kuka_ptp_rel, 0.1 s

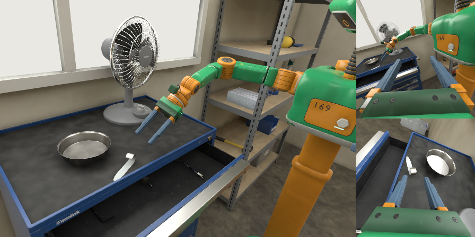R joints 100 71 -113 77 -98 26 2, 542 -400 177, 79 -5 -61, 11 -97 21, 46. L joints 55 56 -43 83 -25 92 -83, 318 99 307, -31 -95 -7, -94 32 -11, 80. Torso joints 843. Camera 929 51 538, -69 -58 -44, -68 73 10

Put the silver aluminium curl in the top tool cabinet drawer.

R: PTP_REL {A1 -0.57, A2 -0.87, A3 0.01, A4 -1.06, A5 0.53, A6 -0.49, A7 -0.27}
L: PTP_REL {A1 0.03, A2 -0.05, A3 -0.01, A4 -0.08, A5 -0.02, A6 0.03, A7 0.00}
